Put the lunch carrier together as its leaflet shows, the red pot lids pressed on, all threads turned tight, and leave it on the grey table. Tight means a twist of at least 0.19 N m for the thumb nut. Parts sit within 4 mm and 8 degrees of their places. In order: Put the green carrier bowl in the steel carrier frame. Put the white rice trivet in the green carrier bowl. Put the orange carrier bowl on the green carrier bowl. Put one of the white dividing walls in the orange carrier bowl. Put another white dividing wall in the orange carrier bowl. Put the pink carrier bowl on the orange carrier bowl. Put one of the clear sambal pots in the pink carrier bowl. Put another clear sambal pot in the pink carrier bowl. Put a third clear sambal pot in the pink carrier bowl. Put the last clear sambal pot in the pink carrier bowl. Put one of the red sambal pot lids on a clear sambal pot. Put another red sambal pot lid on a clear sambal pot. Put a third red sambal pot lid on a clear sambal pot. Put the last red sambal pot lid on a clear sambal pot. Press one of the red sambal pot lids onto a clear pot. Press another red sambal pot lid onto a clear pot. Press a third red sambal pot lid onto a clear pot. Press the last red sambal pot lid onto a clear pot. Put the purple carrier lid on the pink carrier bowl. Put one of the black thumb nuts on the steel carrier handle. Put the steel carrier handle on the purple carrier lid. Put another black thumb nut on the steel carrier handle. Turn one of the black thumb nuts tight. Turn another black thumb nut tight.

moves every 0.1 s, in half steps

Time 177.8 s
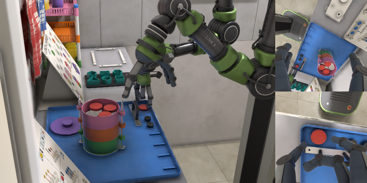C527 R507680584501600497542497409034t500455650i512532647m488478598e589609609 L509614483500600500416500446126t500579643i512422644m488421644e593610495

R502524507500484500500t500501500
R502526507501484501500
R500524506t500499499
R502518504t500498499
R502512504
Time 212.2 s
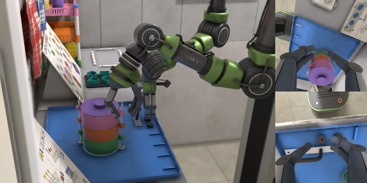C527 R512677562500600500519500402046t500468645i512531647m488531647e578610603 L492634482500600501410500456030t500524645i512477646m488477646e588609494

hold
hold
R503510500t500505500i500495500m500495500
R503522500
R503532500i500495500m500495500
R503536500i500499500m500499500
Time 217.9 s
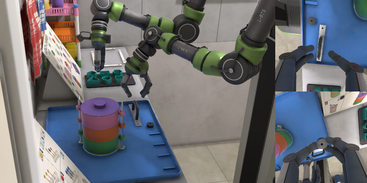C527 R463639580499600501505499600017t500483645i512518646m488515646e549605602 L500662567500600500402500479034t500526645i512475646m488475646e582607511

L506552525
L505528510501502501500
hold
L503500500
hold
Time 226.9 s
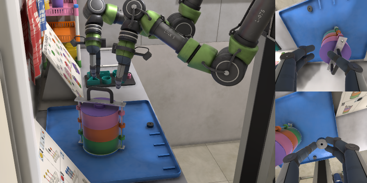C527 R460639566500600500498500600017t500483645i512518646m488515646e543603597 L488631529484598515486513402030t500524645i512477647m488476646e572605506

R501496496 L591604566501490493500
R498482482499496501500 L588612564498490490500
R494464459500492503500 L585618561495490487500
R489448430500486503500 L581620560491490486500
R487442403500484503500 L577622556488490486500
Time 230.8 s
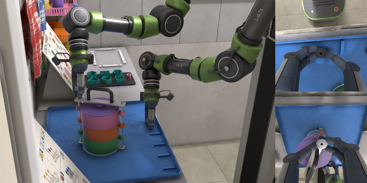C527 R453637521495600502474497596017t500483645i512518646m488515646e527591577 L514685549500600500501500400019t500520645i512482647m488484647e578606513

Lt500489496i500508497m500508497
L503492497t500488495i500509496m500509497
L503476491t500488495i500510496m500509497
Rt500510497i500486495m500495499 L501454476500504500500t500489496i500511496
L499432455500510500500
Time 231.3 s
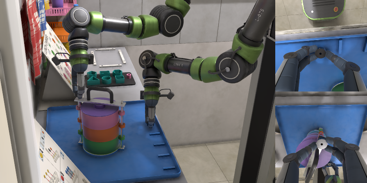C527 R453637521495600501474497596017t500483645i512518646m488515646e527591577 L514683548500600500501500400016t500518644i512483646m488485646e579606512

L494414431500516500500
L487400408500522500500
L477392393500528500500
L467386386499530501500
L457382385499532501500
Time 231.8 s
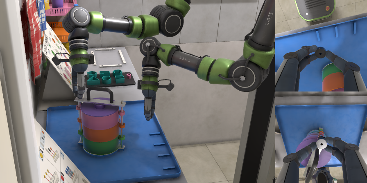C527 R453637521495600501474497596017t500483645i512518646m488515646e527591577 L512665533500600501488501401016t500518644i512483646m488485646e587609503

L447378390497532500500
L437380400497532500500
L427384417497532500500
L422398440499530501500
L423420466499528501500
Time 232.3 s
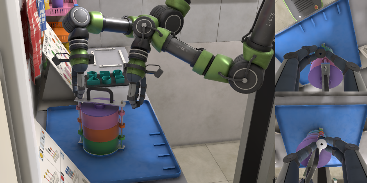C527 R453637521495600502474497596017t500483645i512518646m488515646e527591577 L498640513500600500465500406016t500518644i512483646m488485646e583608501

L436448489499522501500
L451478509499516501500
L471496516499510501500
L485502513499506501500
hold
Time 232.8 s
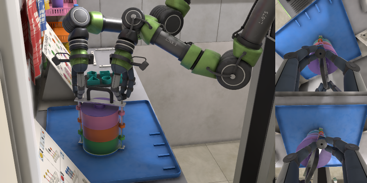C527 R453637521495600502474497596017t500483645i512518646m488515646e527591577 L489635513500600500455500411016t500518644i512483646m488485646e575607503

hold
hold
L501500501501500499500
L501502501504500496500
L501506501
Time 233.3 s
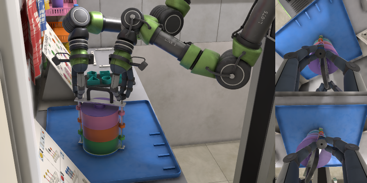C527 R453637521495600502474497596017t500483645i512518646m488515646e527591577 L488635513501600500455501411016t500518644i512483646m488485646e574606503

L500510500
L501510499501500499500
L503510500
hold
hold
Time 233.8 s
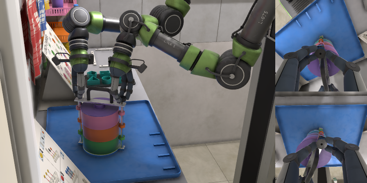C527 R453637521495600502474497596017t500483645i512518646m488515646e527591577 L488637513502600501455502411016t500518644i512483646m488485646e574606503

hold
L501500501
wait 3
R503502500500502500500 L500502500501502499500
R503506500501504501500 L500504500503504497500
R503508500501506501500 L501508499503506497500
R503508500501510501500 L503506500501510499500
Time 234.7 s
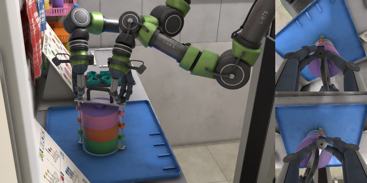C527 R453638521495600502475497597017t500483645i512518646m488515646e528591577 L488638513503600502453504412016t500518644i512483646m488485646e574606503

R503504500500534500500 L503506500500528500500
R501502499499560501500 L501502501501546501500
R501500499499582501500 L501500501501562501500
R501500499500590503500 L501500501501570501500
R501500499501594501500 L501500501500572500500
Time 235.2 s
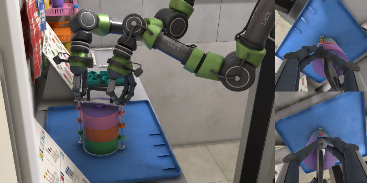C527 R453639520496600504513496599017t500483645i512518646m488515646e532594578 L488639513504600502430504429016t500518644i512483646m488485646e578607501

R500500500500596500500 L501500501499574501500
R500500500499596501500 L501500501499574501500
R500500500499592501500 L501500501500570503500
R502498504500568503500 L501498496501552501500
R505498510 L500498492
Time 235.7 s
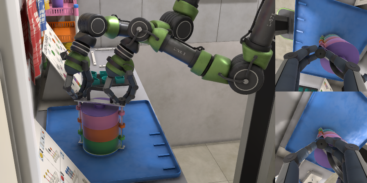C527 R452639520499600506564497576017t500482645i512517646m488515646e537596577 L488639513504600500406504466016t500517644i512483646m488485646e583609499

R506498514 L497496486500512500500
R506498517 L497498486
R506498514 L497498489t500491497m500510496
hold
hold
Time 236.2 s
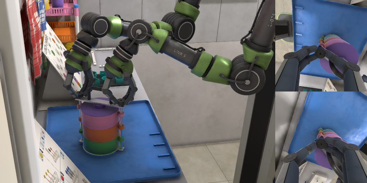C527 R453639522498600506573497568017t500482645i512517646m488514646e538597578 L487639511504600500403504475016t500517644i512483646m488485646e583609498

hold
R503498503
hold
Rt500509497i500491496m500497499 Lt500493498i500509497m500508498
R503496503t500503499i500497499m500499500 L501496499t500498499i500503499m500503499
Rt500499500i500501500m500501500 Lt500501500i500499500m500499500
R501494501t500498500i500502500m500502500 L501494499t500502500i500498500m500498500
R501492501t500497500i500503500m500504500 L501492501t500502500i500498500m500498500
R501488501m500503500 L501488501
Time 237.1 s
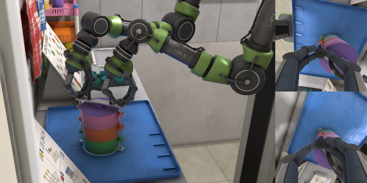C527 R453638523499600506573497568022t500479646i512519646m488516646e538597578 L487638511504600500403504475021t500520644i512481647m488482647e583609498

R503482500i500501500 L501482501t500500499
R503478500m500503500 L501478501t500499500
R503476500 L501478501
R501482501 L503484500t500501501i500499500m500498500
L503490500
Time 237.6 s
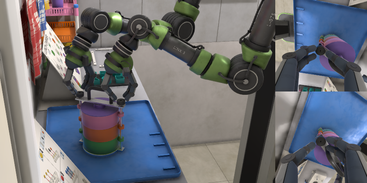C527 R453635523498600506573497569026t500478646i512521646m488520646e538597577 L487635511504600500403504474022t500520644i512480647m488481647e582608499

Lt500502501m500498500
Rm500501500
hold
Lt500501500
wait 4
R504498501
hold
hold
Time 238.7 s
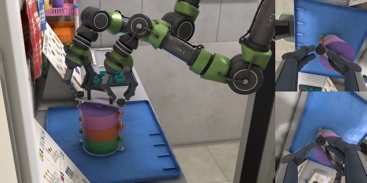C527 R453634523498600506573497569026t500478646i512521646m488521646e538597577 L487634511504600500403504474026t500522645i512479647m488479647e581608499

hold
hold
R499498501493470496500t500506500i500496500m500496500 L501498501499480504500t500495500i500506500m500505500
R496498502487438493500 L503498503500456508500
R494498503487406493500t500506500i500496500m500496500 L504498501499426507500i500506500m500505500
R497498500491392497500i500496500m500496500 L504498501499404504500t500498499i500502499m500502499
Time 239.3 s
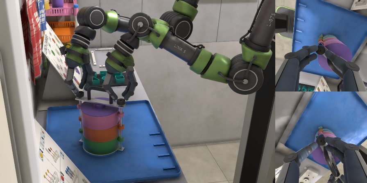C527 R453634523500600502554498584017t500483646i512517646m488518646e535596579 L487634511501600500410501457016t500518645i512484647m488484647e582608499

R500498500496384499500t500503499i500498500m500498500 L503498500497390503500t500491497i500507498m500507498
R501498499497382500500t500509496i500494498m500494498 L501498499499384501500t500498499i500502499m500502499
R501500499497382500500t500502499i500499500m500499500 L501498499499384501500t500494498i500506498m500505498
R503500500497390500500t500504499i500497499m500497499 L501498499499390501500t500503502i500498501m500498501
R503500500497418500500t500495502i500501501m500501501 L503500500499418501500t500499500i500501500m500501500
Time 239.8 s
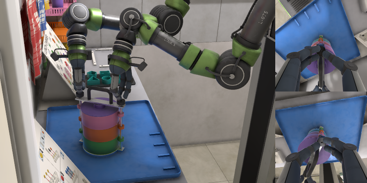C527 R453635523500600501478499598007t500489644i512513646m488514646e526590578 L488634510500600501464501407006t500512644i512490645m488488645e573606503

R503502500499452499500i500501501 L501504501t500495498i500504499m500504499
R503510500499478499500 L501510501500478500500t500502501i500497501m500498501
R503516500500500500500 L503518500499500499500
R501516501500546500500 L503516500500546500500
R501514501500594500500 L501512501500594500500
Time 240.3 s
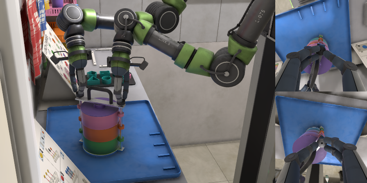C527 R452636523500600500463500593012t500485645i512514647m488514646e523588577 L487636511500600500479500402009t500514645i512489645m488488645e570605504

R503512500501632499500 L501512501501634499500
R503510497500652500500m500501502 L501510499499652499500i500495502m500496502
R503508497500658500500m500502503 L501508499500658500500i500494503m500494503
R501502496499644501500m500503503 L501504499499644501500
R501496496497566503500m500503503 L501496499500564503500i500493503m500493503
